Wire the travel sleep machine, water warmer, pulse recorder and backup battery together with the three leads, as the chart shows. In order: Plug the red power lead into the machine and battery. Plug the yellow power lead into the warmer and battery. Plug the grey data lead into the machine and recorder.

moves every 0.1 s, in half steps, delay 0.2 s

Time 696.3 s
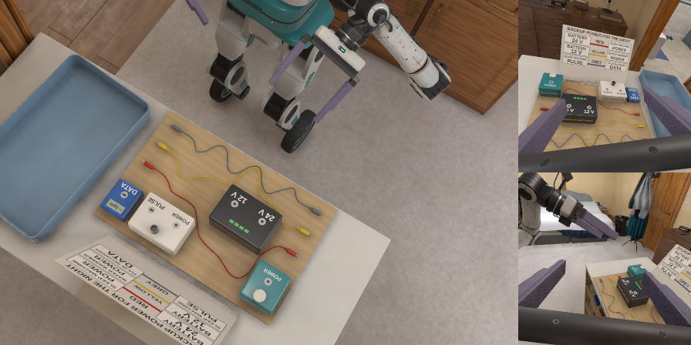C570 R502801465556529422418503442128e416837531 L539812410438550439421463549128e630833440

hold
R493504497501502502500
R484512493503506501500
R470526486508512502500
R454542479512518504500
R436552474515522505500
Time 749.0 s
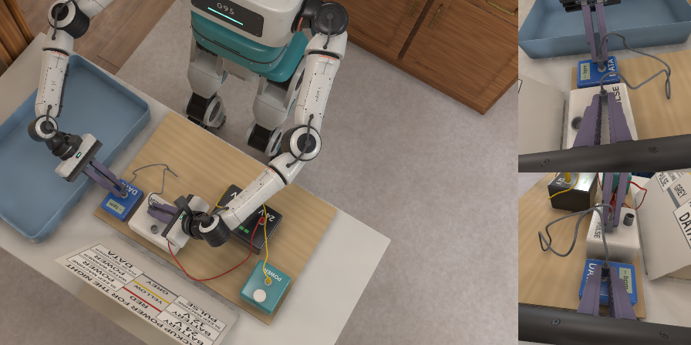C570 R430896380569559457447500415011e396841482 L452892368437567539552500585011e546838395

hold
R498506501
R499504503
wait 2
R499508503
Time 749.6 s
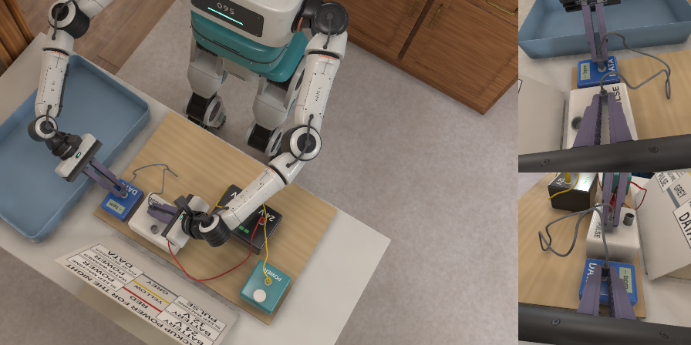C570 R430896380569559457447500415011e396841482 L452892368437567539552500585011e546838395

R499512503
R498516501
R498518501
L500498500
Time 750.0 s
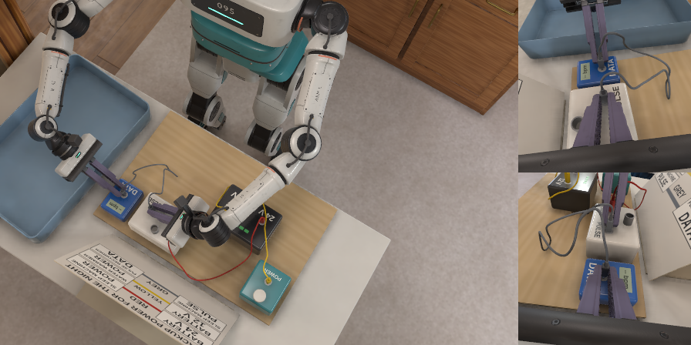C570 R430896380569558457447500415011e396842482 L452892368437567538552500585011e546838395

hold
hold
R499524503
R499532503
hold
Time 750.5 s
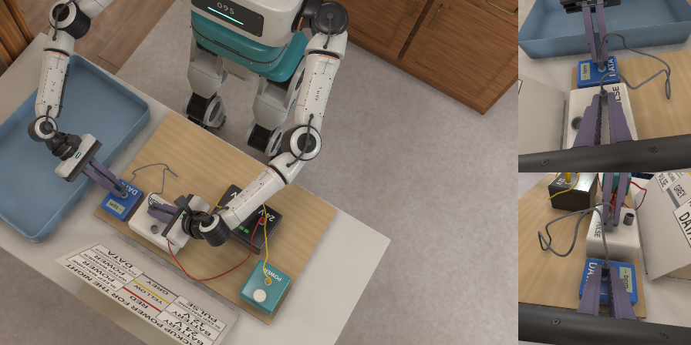C570 R430897380569558457448500415011e396842482 L452892368437567538552500585011e546838395

hold
hold
R498518501
R498510501
R498504501
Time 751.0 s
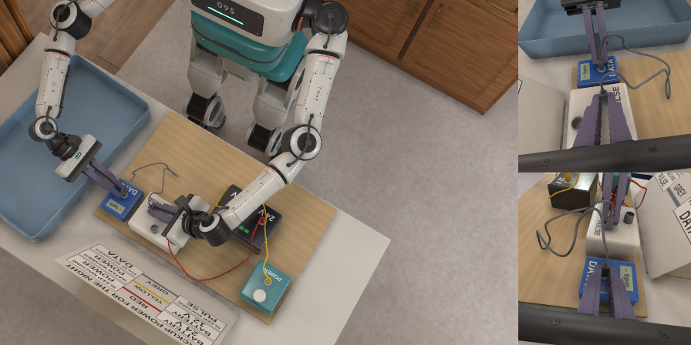C570 R430898380570557457447499415011e397843482 L452892368437567538552500585011e546838395

R499498503
R499496503
hold
hold
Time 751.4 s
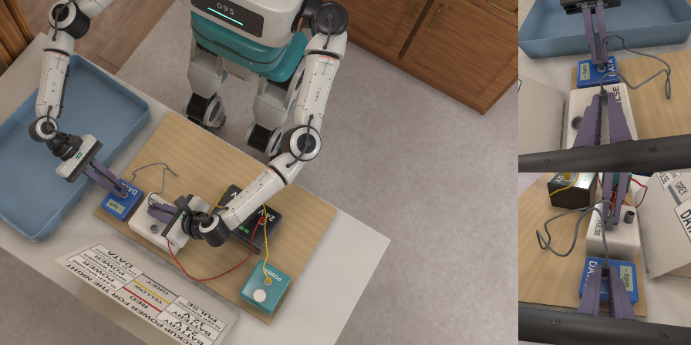C570 R430898380569559457447500415011e396842482 L452892368437567539552500585011e546838395

hold
hold
R502506499
R502514499
R500522500
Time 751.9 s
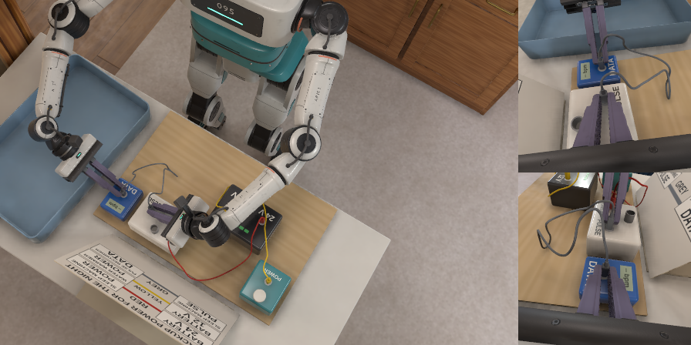C570 R430898381568559458447500415011e396842482 L452892368437567539552500585011e546838395

R500528500
R500530500
hold
hold
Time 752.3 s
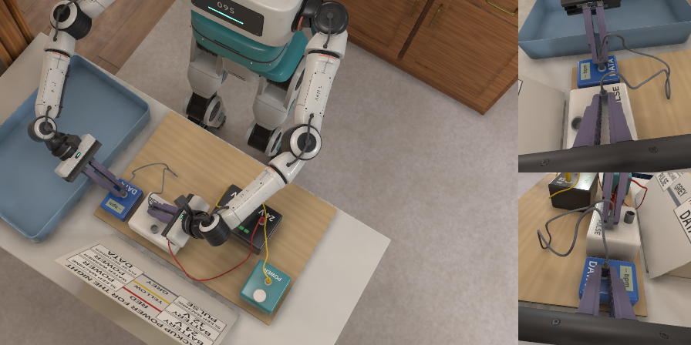C570 R429898381570557457448500415011e397843481 L452892368437567538552501585011e546838395

R500516500e497492499
R501504502503500505513 L499502498501500502513
R501502502
hold
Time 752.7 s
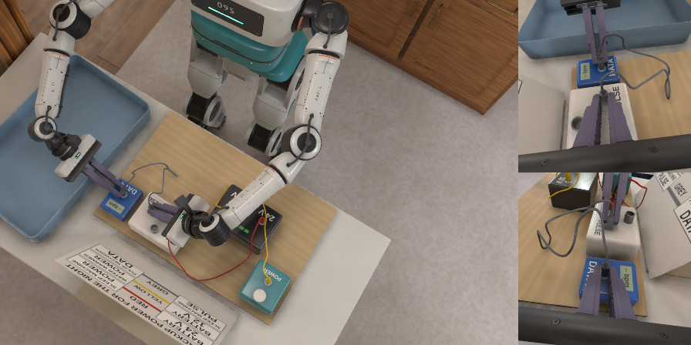C570 R430898381569558457448500415011e396842481 L452892368437567538552500585011e546838395

hold
hold
hold
R497498499 L503502501
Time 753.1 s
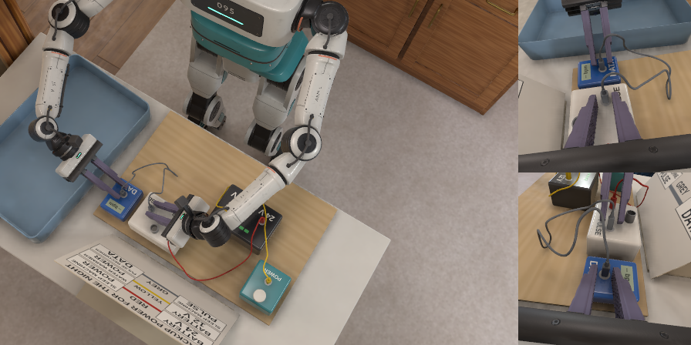C570 R430898381569559458448500415024e396841482 L452892367436567538552501585024e546838395

R494496501 L506498499
R492492505 L508492495
R483484511 L514484492
R478478514 L521476489
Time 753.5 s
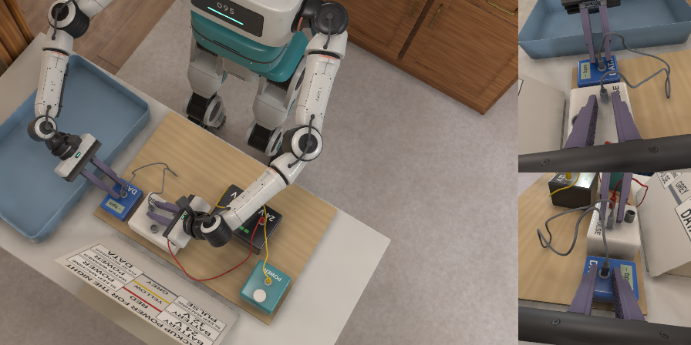C570 R429898381569559458448500415024e396841482 L453892367436567538552501585024e547838395

R476468518503504501500 L526470486501498497500
R478458521504508502500 L531466485501494497500
R482446523503510505500 L531462490500488496500
R487438525506514506510 L532458491500484496510
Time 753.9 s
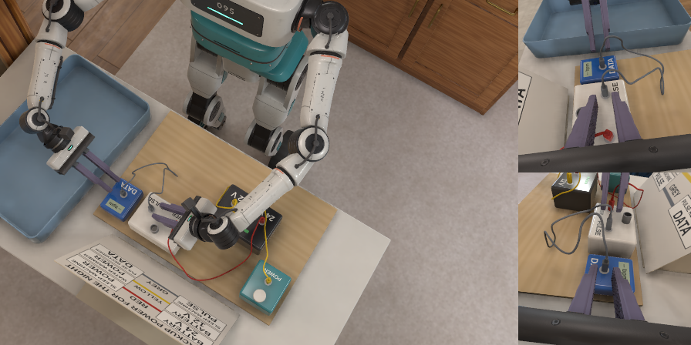C570 R424892384567560457446500416024e392839486 L457886364436567538551500586024e551836394

R495434527506518506500 L536452494499482494500
R501436532506520506540 L540448496499480494540
R507440538507520507540 L545440500499480494540
R512444542509520506540 L550436501499480494540
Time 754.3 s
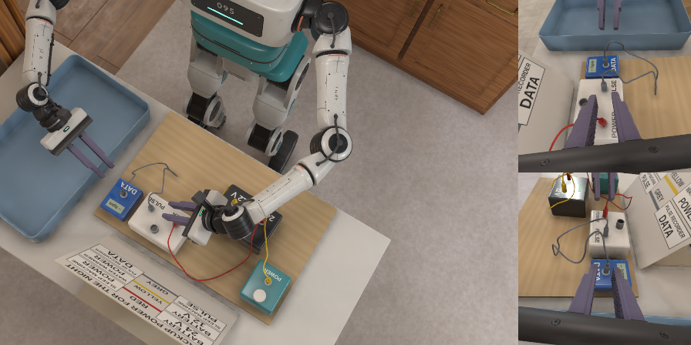C570 R422878390559565452436501423030e385830496 L465876362435571528540499592025e564833392

R516448544509520506538 L555432501499478494540
R517450546507520507500 L555432501499478494525
R517454542506518506500e493458538 L549436503499482494500e554462511
R512462535507516503500 L542446502499486494500e542466511
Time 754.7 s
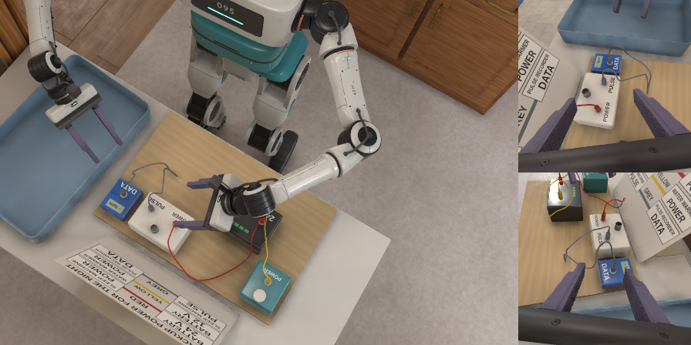C570 R425866399547571447425500434064e380820508 L476862362435574516523500597100e580826393

R509474525507510503500 L532464501500490496500e526480507
R505484516504506502500 L519478500501494497500e515490505
R503494508 L509490499e506490501
Le503494501
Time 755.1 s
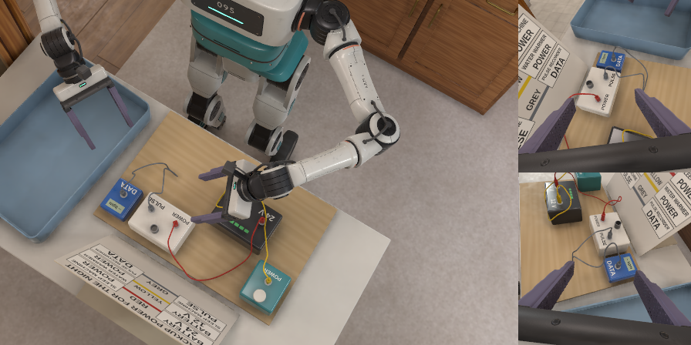C570 R427859406539574445418500443100e379813515 L484852363436576508513500599100e589819395

L500500500
hold
hold
hold
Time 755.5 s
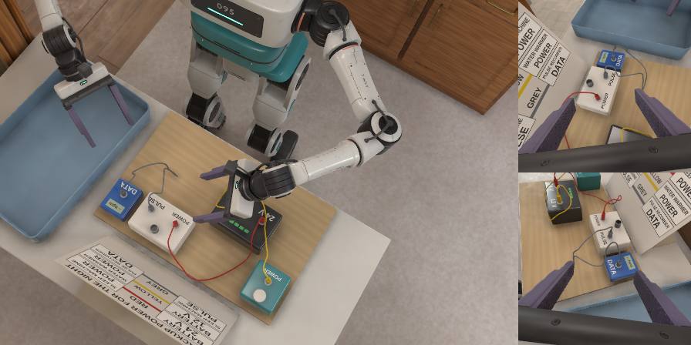C570 R427858407538574445418500443100e379813516 L485851363436577508513500599100e590818395

hold
hold
hold
hold
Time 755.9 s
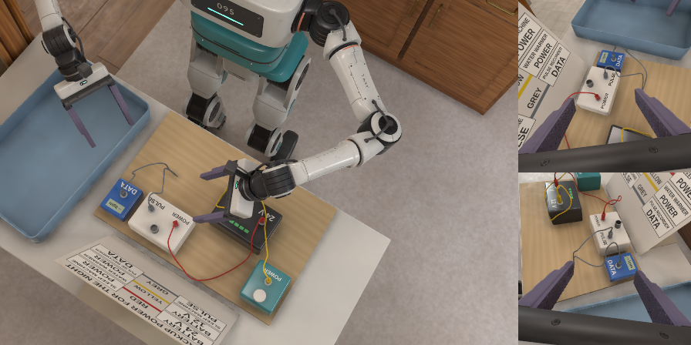C570 R427858407538574445418500443100e379813516 L485851363436577508513500599100e590818395

hold
hold
hold
hold
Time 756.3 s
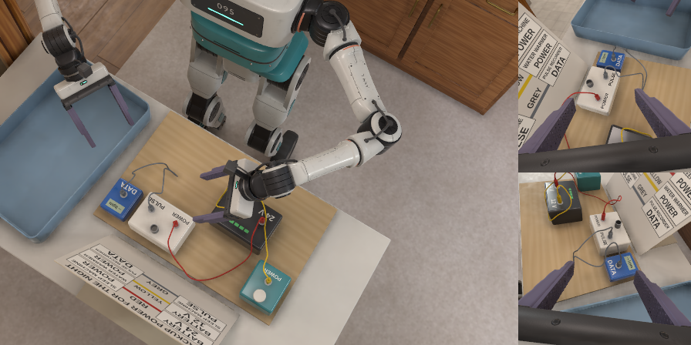C570 R427858407538574445418500443100e379813516 L485851363436577508513500599100e590818395

done
